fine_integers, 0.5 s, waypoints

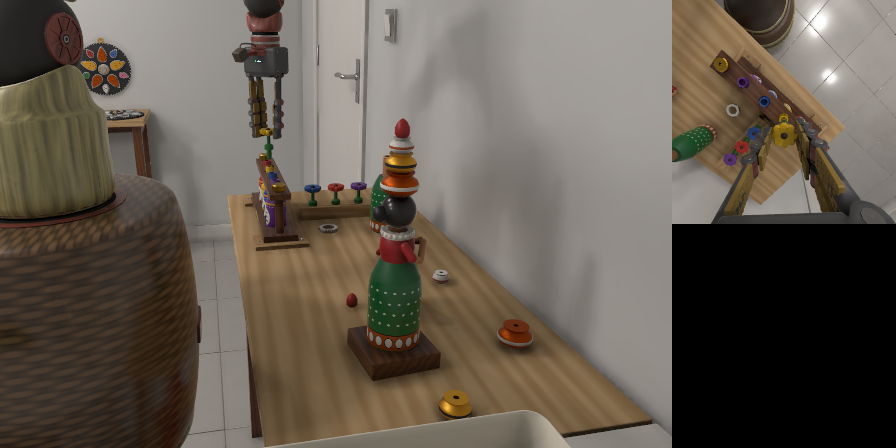R 355 597 212, 0 -1 -100, -71 70 -1, 36. Camera 238 -721 450, 19 92 -34, 98 -20 1
35533,59708,21177,-12170,28961,-96,3644

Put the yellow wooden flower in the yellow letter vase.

35705,59681,20377,-12179,29002,-43,2706
